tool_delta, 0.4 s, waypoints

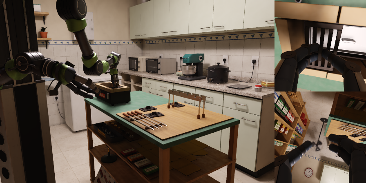R -161 151 741, 75 60 28, -56 34 75, 34, tips 0 -26 146, 12 25 147, -12 25 147. L -188 296 1709, 10 99 -10, -52 14 84, 2, tips 0 10 144, 12 -9 146, -12 -9 146. Base. Camera 440, 0 20 98, 100 2 0

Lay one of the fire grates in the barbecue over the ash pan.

R500500500t500500500i500500500m500500500 L502508557499501500498t500476487i500521489m500521489
